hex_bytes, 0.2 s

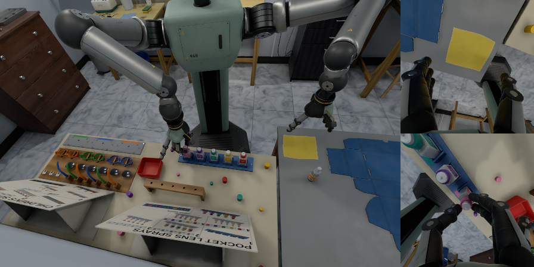R -155 697 467, 0 100 1, -69 1 -72, 17, tips 0 -19 145, 23 11 147, 0 15 147, -23 103 129. L 365 667 500, 0 100 1, -100 0 -5, 126, tips 0 76 145, 23 -74 147, 0 -74 147, -23 -74 147. Base. Camera 1557, -9 79 60, 99 12 0

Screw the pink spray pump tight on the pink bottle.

8087E17F78027FFABFDEB8008008008007DF7F68008008008008008008007FC802800800800000800800800800800800800800800800800800800800800
